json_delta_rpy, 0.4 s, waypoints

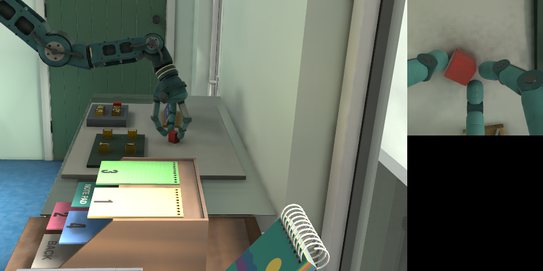R 614 192 43, 0 -1 -100, -94 35 0, 29, tips 0 -40 153, 12 7 153, -12 7 152. Camera 1122 -1120 517, -28 90 -33, 95 31 5

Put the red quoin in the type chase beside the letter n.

{"arm": {"position": {"x": -0.1, "y": 0.0, "z": -0.8}, "grip": 0.12, "thumb": {"thumb_x": 0.0, "thumb_y": 9.0, "thumb_z": 0.0}, "index": {"index_x": -3.0, "index_y": -2.0, "index_z": -1.0}, "middle": {"middle_x": 3.0, "middle_y": -2.0, "middle_z": 0.0}}}
